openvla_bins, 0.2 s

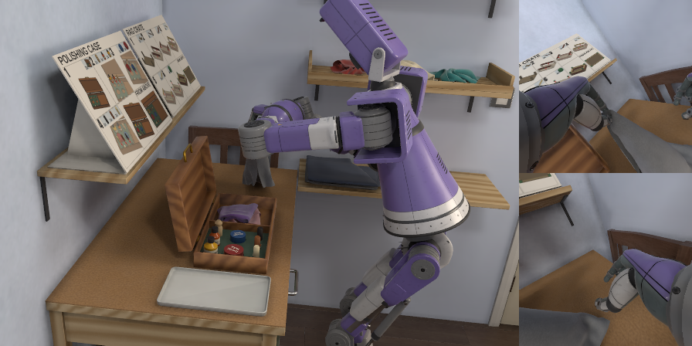R 14 -95 1986, -65 74 -17, -58 -35 73, 24, tips 15 20 124, 15 74 125, 6 43 75, -10 40 66. L -17 -153 1782, -46 66 59, 68 69 -24, 0, tips 15 -40 123, 17 -56 124, 7 -45 63, -10 -43 55. Base. Camera 826, 5 -92 -39

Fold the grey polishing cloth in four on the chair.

128 128 128 128 128 128 62 128 128 128 128 128 128 128 128 128 128 128 128 126 105 116 136 120 137 0 128 128 128 128 128 128 128 128 128 128 128 128 128 128 128
